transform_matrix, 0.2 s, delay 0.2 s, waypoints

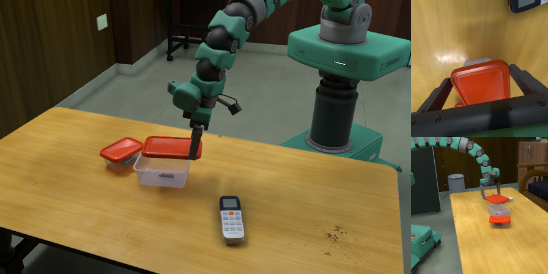R 795 59 116, 19 -10 -98, 69 72 6, 109. Camera 1405 793 680, -58 -65 -49, -75 66 0
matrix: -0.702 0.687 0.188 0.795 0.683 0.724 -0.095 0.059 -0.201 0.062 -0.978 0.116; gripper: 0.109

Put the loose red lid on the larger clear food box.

matrix: -0.636 0.749 0.187 0.819 0.744 0.659 -0.112 0.039 -0.207 0.068 -0.976 0.116; gripper: 0.104
